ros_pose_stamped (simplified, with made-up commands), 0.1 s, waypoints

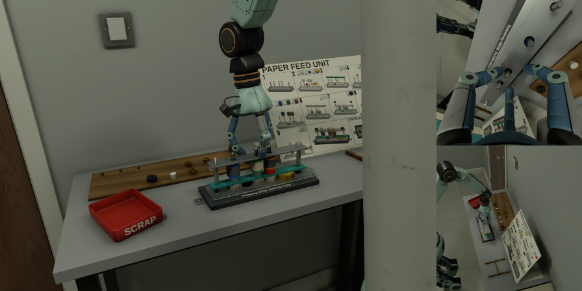R 408 59 100, -10 -7 -99, 99 -1 -10, 45, tips 0 -22 147, 30 19 147, -29 17 147. Base. Camera -199 371 357, 89 -31 -34, -36 -93 -7
pose: {position: {x: 0.4081, y: 0.0590, z: 0.0997}, orientation: {x: -0.709, y: -0.702, z: 0.062, w: 0.010}}
gripper: {position: 0.0451}
thumb: {thumb_x: 0.0000, thumb_y: -0.0220, thumb_z: 0.1468}
index: {index_x: 0.0299, index_y: 0.0192, index_z: 0.1468}
middle: {middle_x: -0.0294, middle_y: 0.0174, middle_z: 0.1467}
base: {forward: 0.0000, left: 0.0000, turn_left: 0.000}

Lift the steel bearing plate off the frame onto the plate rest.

pose: {position: {x: 0.4112, y: 0.0592, z: 0.1016}, orientation: {x: -0.708, y: -0.704, z: 0.056, w: 0.007}}
gripper: {position: 0.0733}
thumb: {thumb_x: 0.0000, thumb_y: -0.0441, thumb_z: 0.1468}
index: {index_x: 0.0413, index_y: 0.0236, index_z: 0.1469}
middle: {middle_x: -0.0384, middle_y: 0.0234, middle_z: 0.1467}
base: {forward: 0.0006, left: -0.0004, turn_left: 0.001}
